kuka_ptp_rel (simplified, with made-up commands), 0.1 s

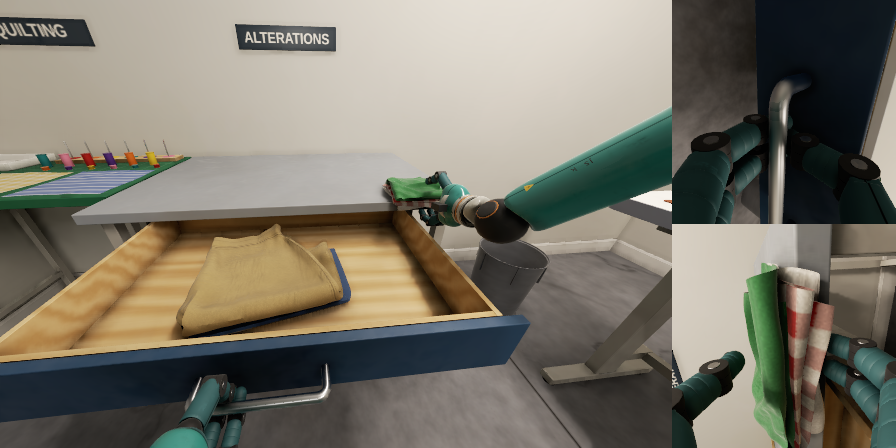R joints 83 55 -107 78 -31 -52 -37, 711 -301 774, 98 0 -21, -21 0 -98, 61, tips 0 -40 145, 12 38 146, -12 39 147. L joints 66 32 -116 120 -21 -108 -55, 343 107 677, 85 0 -52, 52 -1 85, 0, tips 0 1 142, 12 -2 145, -12 -2 145. Torso joints 429. Base. Head -6 29. Camera 193 -9 991, 87 -9 -48, -10 -100 0

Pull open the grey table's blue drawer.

R: PTP_REL {A1 0.10, A2 0.24, A3 0.02, A4 0.33, A5 0.08, A6 -0.03, A7 -0.14}
R: GRIP(55.3)
